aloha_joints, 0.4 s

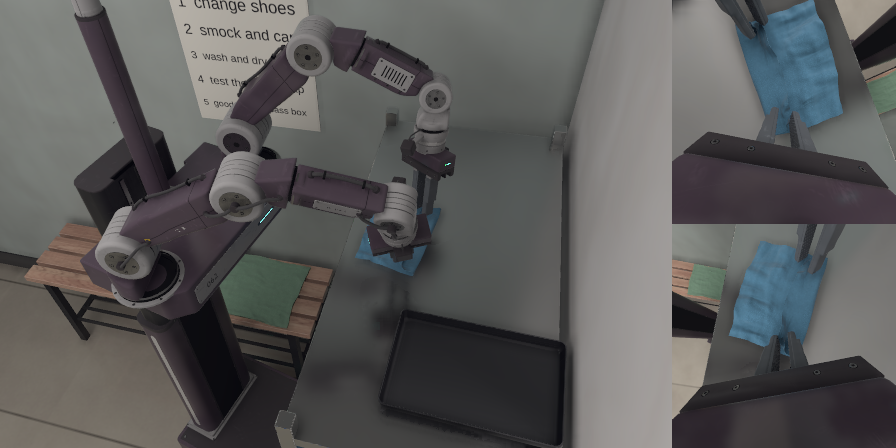R joints -21 50 54 25 74 -112, 493 95 35, -11 39 -91, 82 56 14, 16. L joints 15 33 85 15 65 -138, 478 242 33, 4 -23 -97, -90 42 -13, 21. Torso joints 935. Camera 791 -624 946, -37 59 -72, 88 47 -6
[0.270, 0.570, 1.476, 0.255, 1.133, -2.406, 0.19, -0.371, 0.881, 0.950, 0.434, 1.295, -1.947, 0.14, 0.935]

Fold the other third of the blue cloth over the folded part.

[0.272, 0.568, 1.474, 0.259, 1.137, -2.415, 0.20, -0.370, 0.884, 0.940, 0.435, 1.305, -1.944, 0.20, 0.935]
